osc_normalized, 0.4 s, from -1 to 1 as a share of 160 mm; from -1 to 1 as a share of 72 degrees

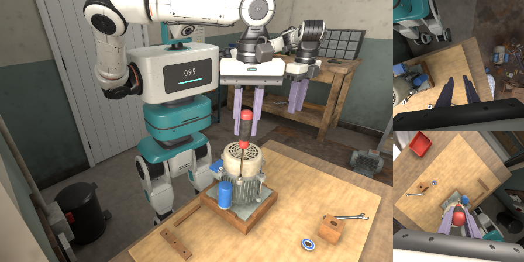R 484 -59 335, 0 0 -100, -67 -74 0, 29. L 400 289 270, 0 0 -100, 0 100 0, 30. Base. Camera 808 -420 597, -73 49 -49, 57 82 -2

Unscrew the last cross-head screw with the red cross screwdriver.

[-0.004, -0.003, -0.042, 0.001, 0.000, -0.166, 0.99, 0.000, 0.000, 0.000, 0.000, 0.000, 0.000, 0.54, 0.000, 0.000, 0.000]
